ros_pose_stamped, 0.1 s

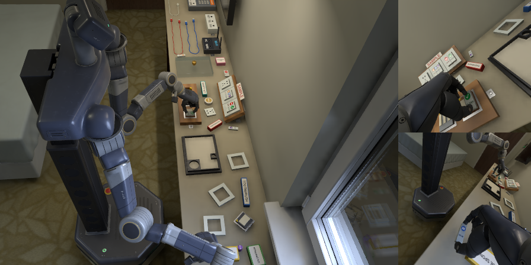R 374 -434 53, -13 -2 -99, -15 99 0, 30, tips 15 15 124, 15 74 125, 6 45 63, -10 43 56, -22 42 51. L 412 287 60, 0 0 -100, -100 1 0, 14, tips 15 -26 125, 15 -67 126, 6 -44 74, -10 -40 66, -21 -39 59. Base. Camera 257 -897 1327, 11 63 -77, 99 -11 6
right_pose: {position: {x: 0.3740, y: -0.4341, z: 0.0526}, orientation: {x: 0.074, y: -0.995, z: 0.004, w: 0.067}}
right_gripper: {position: 0.0301}
right_thumb: {thumb_x: 0.0154, thumb_y: 0.0145, thumb_z: 0.1242}
right_index: {index_x: 0.0153, index_y: 0.0739, index_z: 0.1253}
right_middle: {middle_x: 0.0063, middle_y: 0.0452, middle_z: 0.0630}
right_ring: {ring_x: -0.0098, ring_y: 0.0429, ring_z: 0.0557}
right_little: {little_x: -0.0221, little_y: 0.0422, little_z: 0.0507}
left_pose: {position: {x: 0.4125, y: 0.2875, z: 0.0602}, orientation: {x: 0.705, y: -0.709, z: 0.001, w: 0.001}}
left_gripper: {position: 0.0141}
left_thumb: {thumb_x: 0.0151, thumb_y: -0.0260, thumb_z: 0.1247}
left_index: {index_x: 0.0150, index_y: -0.0666, index_z: 0.1255}
left_middle: {middle_x: 0.0063, middle_y: -0.0437, middle_z: 0.0742}
left_ring: {ring_x: -0.0099, ring_y: -0.0400, ring_z: 0.0662}
left_little: {little_x: -0.0211, little_y: -0.0386, little_z: 0.0594}
base: {forward: 0.0000, left: 0.0000, turn_left: 0.000}

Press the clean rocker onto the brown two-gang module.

right_pose: {position: {x: 0.3737, y: -0.4343, z: 0.0526}, orientation: {x: 0.074, y: -0.995, z: 0.005, w: 0.067}}
right_gripper: {position: 0.0149}
right_thumb: {thumb_x: 0.0163, thumb_y: 0.0325, thumb_z: 0.1213}
right_index: {index_x: 0.0171, index_y: 0.0578, index_z: 0.1221}
right_middle: {middle_x: 0.0063, middle_y: 0.0445, middle_z: 0.0626}
right_ring: {ring_x: -0.0099, ring_y: 0.0431, ring_z: 0.0556}
right_little: {little_x: -0.0217, little_y: 0.0422, little_z: 0.0506}
left_pose: {position: {x: 0.4116, y: 0.2871, z: 0.0493}, orientation: {x: 0.705, y: -0.710, z: 0.000, w: 0.003}}
left_gripper: {position: 0.0139}
left_thumb: {thumb_x: 0.0150, thumb_y: -0.0264, thumb_z: 0.1247}
left_index: {index_x: 0.0148, index_y: -0.0671, index_z: 0.1257}
left_middle: {middle_x: 0.0063, middle_y: -0.0439, middle_z: 0.0737}
left_ring: {ring_x: -0.0100, ring_y: -0.0399, ring_z: 0.0657}
left_little: {little_x: -0.0208, little_y: -0.0386, little_z: 0.0593}
base: {forward: 0.0001, left: 0.0001, turn_left: 0.000}
